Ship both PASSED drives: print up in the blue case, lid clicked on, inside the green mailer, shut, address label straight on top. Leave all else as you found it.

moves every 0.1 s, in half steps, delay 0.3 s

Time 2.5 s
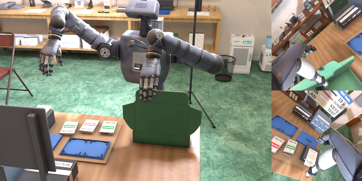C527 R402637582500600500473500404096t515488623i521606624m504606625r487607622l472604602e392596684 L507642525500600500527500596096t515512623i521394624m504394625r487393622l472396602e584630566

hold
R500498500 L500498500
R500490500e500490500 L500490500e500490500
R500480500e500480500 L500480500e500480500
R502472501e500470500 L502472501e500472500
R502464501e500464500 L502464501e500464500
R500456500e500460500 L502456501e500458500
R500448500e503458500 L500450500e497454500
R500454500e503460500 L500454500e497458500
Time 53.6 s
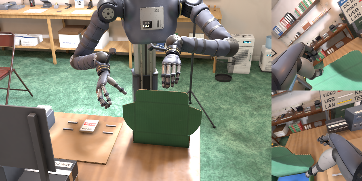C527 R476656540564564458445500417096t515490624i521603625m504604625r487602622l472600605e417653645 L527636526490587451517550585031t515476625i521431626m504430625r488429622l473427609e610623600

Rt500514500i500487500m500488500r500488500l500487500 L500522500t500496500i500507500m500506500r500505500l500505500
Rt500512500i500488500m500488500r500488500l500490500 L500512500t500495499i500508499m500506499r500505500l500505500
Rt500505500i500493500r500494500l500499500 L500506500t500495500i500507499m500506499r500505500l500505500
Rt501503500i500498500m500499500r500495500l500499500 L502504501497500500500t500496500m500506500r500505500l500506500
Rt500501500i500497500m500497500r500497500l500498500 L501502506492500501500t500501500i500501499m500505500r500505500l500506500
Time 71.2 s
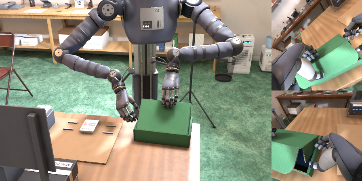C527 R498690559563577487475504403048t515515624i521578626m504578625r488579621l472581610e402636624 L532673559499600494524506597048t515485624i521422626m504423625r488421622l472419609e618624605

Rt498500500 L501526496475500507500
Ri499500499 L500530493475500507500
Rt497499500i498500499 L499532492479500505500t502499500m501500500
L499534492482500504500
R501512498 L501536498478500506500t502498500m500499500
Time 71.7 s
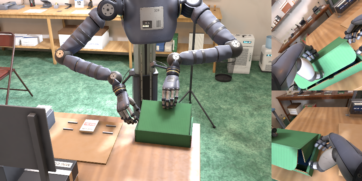C527 R498692559563576487476504403048t517516624i522578626m504578625r488579621l472581610e403637624 L532676559495597478524522595048t514485624i521421626m504423625r488421622l472419609e620629611

Rt497499501i499499501 L504538505472500507500e503532540
L504538508471500509500t502497500
Rt496499501 L504534505474500508500
Rt496499500 L502522501485500504500t502496500
L500510497494500501500
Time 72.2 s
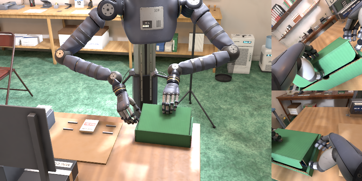C527 R498692559564576487476504403048t516515624i521578625m504578625r488579621l472581610e403637624 L532686559489589456522545586050t515486624i521421626m504422626r488421622l472419609e620637619

hold
Ri499501500
L501502496t502499500i500498499m500498499r500497500l500497500
Rt495499499 L502504507512498497500m500497499
L506506519526498495500i500498500
L508504523536500492500t500501501e509476477
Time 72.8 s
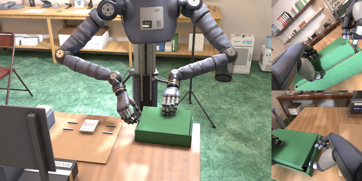C527 R498692559564576487476504403048t516515625i521578626m504578625r488579621l472581610e403637624 L532689560487584448521554582050t515486624i521421626m504421626r488421622l472419609e620641625

Rt496500500i500502500 L508504523540500490500t499502500m500503500e507470468
L508508523537500490500i500503500m500504500
Rt495501500 L506514522530500493500i500503500m500505500
R502512501500500503500 L503516512521500495500t499501500m500506500
Ri499502500 L502514504512500497500m500505500
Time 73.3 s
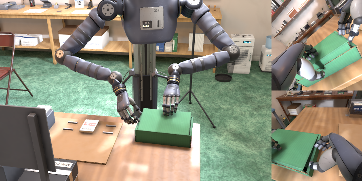C527 R498692559564576486475503403049t515514624i521577625m504578625r488579621l472581610e403638624 L533690566493595470523531592056t516486625i521417625m504415625r488418622l472416609e621637620

L502514501
L501514498i500499500
L501510498502500501500m500503500
Ri500501501 Li500499500
hold
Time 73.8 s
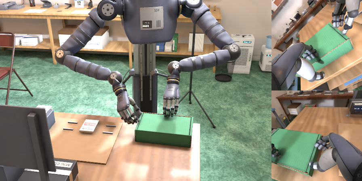C527 R498692559563576487476504403048t515515624i521578625m504578625r488579621l472581610e403637624 L534693570497599486524514596054t515488624i521419625m504419625r488418622l472416609e620635618

Rt495499500
R500510500t497504500i500496500m500496500r500496500l500497500 L501506498t500496500i500504501m500505501r500504500l500506500
R500486500t499512500i500488500m500488500r500488500l500489500 L501484498t500488500i500512500m500512500r500512500l500514500
R493458500t500506500i500496500m500499500r500494500l500494500e481474489 L501458498503502500500t500488500m500512500r500512500l500514500
R464432501500500500500t502513498i500493498m500497499r500494500l500494500e457442491 L504442488501514498500t500489500i500513500m500512500r500512500l500513500
R435426504501500498500t502518495i500490497m500495498r500497500l500496500e438416506 L510444480501526498500t500490500i500512500m500512500r500512500l500511500
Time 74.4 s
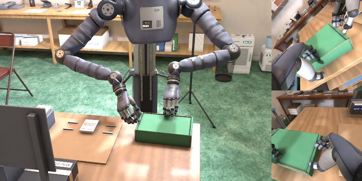C527 R498692559563576487476503403047t515516624i521579626m504577625r488578621l472580610e403637624 L534693570497599485524515596053t515487624i521420625m504419625r488419622l472418609e620635618

R415442497503512490500t500502500i500495500m500495500e439412522 L517460473502536497500t500490500i500510500m500511500r500511500l500505500
R407464484507526480500m500497501 L521480468502540497500m500506500r500506500l500504500
R412482475508536476500t500495502i500503501m500501501 L522490467502542497500t500495500r500503500e529434484
R419494472509540474500t501508498i500497499m500499499 L522492467502544497500t500498499i500502499m500501499
R422500475509540474500t500501500i500498500m500499500 L523492465502544497500t501493498i500505499m500503499
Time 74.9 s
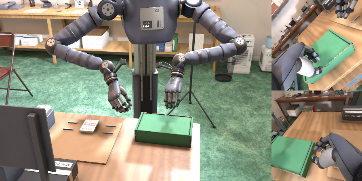C527 R486676559565575485472506404016t516535622i521564624m504568624r488568621l472569610e391621625 L537681566496599488541512590014t515469625i521440626m504440625r488439622l472438609e627624614

R422500477509540474500t499496501i500501500 L521490468502542497500t500499500i501500500m500501500
R429500482508538476500i500502501 L520490470502540497500i500499501m500499501
R433500486507538478500 L519492471504538498500
R441500489508534479500e492480514 L517492473504534498500
R449502492507530480500e494498528 L519492474502528497500e482456477
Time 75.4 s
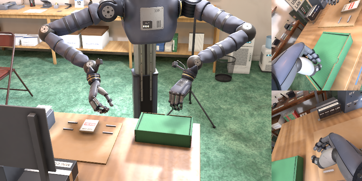C527 R463673551572560466443524421020t515531623i521565625m504567625r488567621l472569610e384608632 L543679557496600492574508566003t516462624i521445625m504444625r488442622l472440609e632605608

R452502497506528482500e499514542 L516494475500528497500e498508499
R449500502507532480500e501522553 L517494477502534497500e503544510
R439500505509536477500e505526561 L521492475502540497500
R434502508509540474500e507528565 L521492471502542497500
R432502512508542476500e513532567 L519492467502544497500
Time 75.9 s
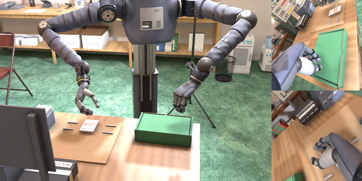C527 R447673548570549447428542444024t515528624i521566626m504567625r488567621l472569610e382605638 L548677549497600495591505540006t515464624i521443626m504442626r488442622l472440609e628591601

R434504518508542476500e519538571 L519492467502544497500
R438504524509540474500e525542573 L519492467502542497500
R440504530509540474500e533546574 L519494474501538496500
R443504537509542474500e540546574 L515494479501532496500
R445504544509542474500e548548573 L511494486501520498500
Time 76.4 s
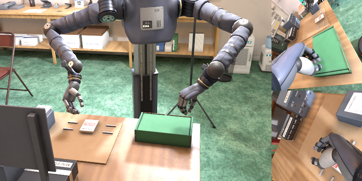C527 R428673550556539427426563477024t515528624i521566626m504567625r488567621l472569610e385612656 L553674541498600499600502502006t515464624i521443626m504442626r488442622l472440609e623601599

R446504547509540474500e553548569
R448506551509540474500e560546564
R450506558508540476500e566546559
R450506560508540476500e575552553
R450508565509542474500e584556542
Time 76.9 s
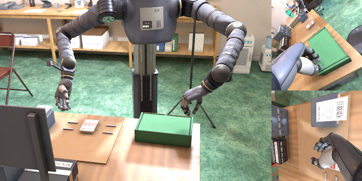C527 R411674560533535412442581510024t515528624i521566626m504567625r488567621l472569610e396625677 L557673536500600500597500478006t515464624i521443626m504442626r488442622l472440609e615602593

R450508568509542474500e589558531
R451508570509540474500e590558517
R452508572509540474500e584556500
R452508572509540474500e577552487
R459508562508536479500e552534486
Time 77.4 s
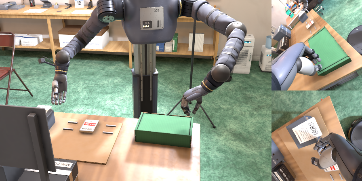C527 R396676578506538408472589535024t515528624i521566626m504567625r488567621l472569610e418639690 L557673536500600500598500478006t515464624i521443626m504442626r488442622l472440609e615602593

R469506549506528485500e521512495
R479504529504516491500
R490502510502506497500
hold
hold
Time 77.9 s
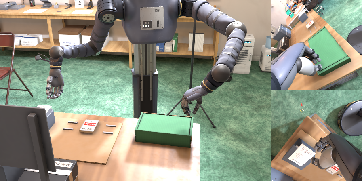C527 R383678596485546413506589546024t515528624i521566626m504567625r488567621l472569610e435649690 L557673536500600500598500478006t515464624i521443626m504442626r488442622l472440609e615602593

R501498498
L500500500
hold
R500498500
hold
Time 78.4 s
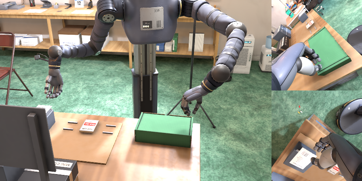C527 R382679597483547413509588546024t515528624i521566626m504567625r488567621l472569610e434649690 L557673536500600500598500478006t515464624i521443626m504442626r488442622l472440609e615602593

hold
R498524489
R497546478
R495548466498502499500
R492538460
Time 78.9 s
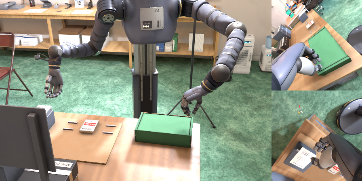C527 R382678597483547413509588546024t515528624i521566626m504567625r488567621l472569610e434649690 L557673536500600500598500478006t515464624i521443626m504442626r488442622l472440609e615602593

R490524456e494522454
R491510461e502524450 L500500500
R497502478e505516466
hold
R500500500
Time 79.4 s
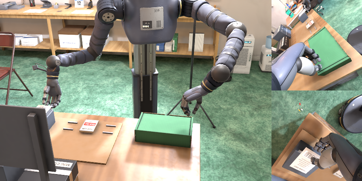C527 R380689587483547413509588546024t515528624i521566626m504567625r488567621l472569610e434654680 L557673536500600500598500478006t515464624i521443626m504442626r488442622l472440609e615602593

hold
Rt500504500i500495500m500496500r500496500l501495500
Rt500505500i500494500m500495500r500495500l501494500
Ri500494500m500495500r500495500l500494500
Rt500504500i500494500m500495500r500495500l500494500
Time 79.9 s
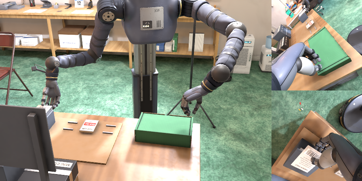C527 R380689585483547413509588546024t515528624i521566626m504567625r488567621l472569610e435656676 L557673536500600500598500478006t515464624i521443626m504442626r488442622l472440609e615602593

Rt500504500i500494500m500495500r500495500l500494500
Rt500504500i500494500m500495500r500495500l500494500
Rt500504500i500493499m500495500r500495500l500494499
Rt500504500m500495500r500495500
Rt500504500m500495500r500495500
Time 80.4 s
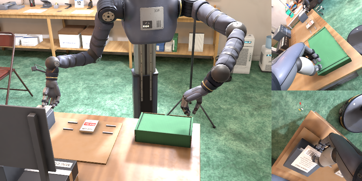C527 R380689585482547413509588546007t515535624i521556626m504558625r488559622l472558610e435656676 L557673536500600500598500478006t515464624i521443626m504442626r488442622l472440609e615602593

Rt500502499m500500499r500493500l500496500
Rt501506498i500496499m500500499
Rt501510496i499494498m500500499
Rt501511496m500499499
R501492506i499493497m500498499r500499500l500499500
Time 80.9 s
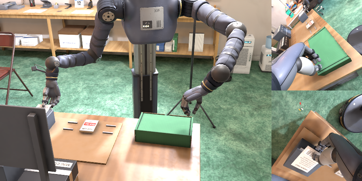C527 R380689585482547413509588546000t515538624i521551625m504553625r488550622l472552609e435656676 L557673536500600500598500478006t515464624i521443626m504442626r488442622l472440609e615602593

R503482510
R503458512e508506493
R506432509500498500500i500495498e503508482
R520422500500492500500t501509497
R539426491500486500500m500498499
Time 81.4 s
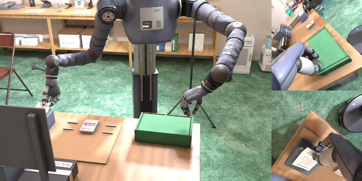C527 R380686586483547413510588546000t515539624i521550625m504553624r488547622l472549609e434656677 L557673536500600500598500478006t515464624i521443626m504442626r488442622l472440609e615602593

R571454481500472500500
R600484472500460500500e501498508
R614498467500456500500e504498508
R618500465500454500500e503500500
R618502465500454500500e500502490
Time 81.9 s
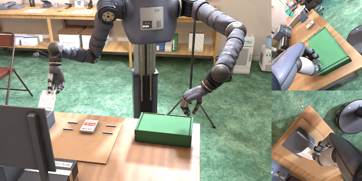C527 R393670584497547412502588547000t515540624i521550625m504553624r488547622l472549609e433656675 L557673536500600500598500478006t515464624i521443626m504442626r488442622l472440609e615602593

R616502464498454499500e493506482
R615502463498454499500e489506472
R615502463501454498500e481504461
R616502464501454498500e472502454
R616502464500454500500e477506443
